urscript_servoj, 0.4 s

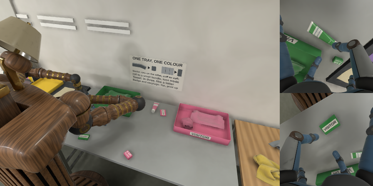R joints 29 73 -101 142 70 -97 94, 349 -21 910, 0 -1 -100, 94 34 0, 72, tips 0 -46 179, 146 0 158, 0 45 179, -145 0 159. L joints 49 88 -102 123 77 -81 61, 573 168 921, 7 0 -100, -96 26 -7, 55, tips 0 38 179, 146 0 157, 0 -37 179, -146 0 158. Torso joints 322. Base. Camera -354 -724 1908, 76 27 -60, 33 -94 -1
servoj([0.5063, 1.2729, -1.7699, 2.4777, 1.2298, -1.6979, 1.6378]) # right
rq_move(162) # right
set_thumb([0.000, -0.046, 0.179]) # right
set_index([0.146, 0.000, 0.158]) # right
set_middle([0.000, 0.045, 0.179]) # right
set_ring([-0.145, 0.000, 0.159]) # right
servoj([0.8524, 1.5276, -1.7761, 2.1475, 1.3500, -1.4051, 1.0570]) # left
rq_move(183) # left
set_thumb([0.000, 0.038, 0.179]) # left
set_index([0.146, 0.000, 0.157]) # left
set_middle([0.000, -0.037, 0.179]) # left
set_ring([-0.146, 0.000, 0.158]) # left
set_torso([0.322])
set_base([0.000, 0.000, 0.0000])

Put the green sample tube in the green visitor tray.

servoj([0.4165, 1.2243, -1.8050, 2.4746, 1.1752, -1.7043, 1.8651]) # right
set_index([0.146, 0.000, 0.157]) # right
set_middle([0.000, 0.046, 0.178]) # right
set_ring([-0.146, 0.000, 0.157]) # right
servoj([0.8634, 1.5019, -1.7983, 2.1787, 1.3123, -1.4107, 1.2003]) # left
set_torso([0.321])
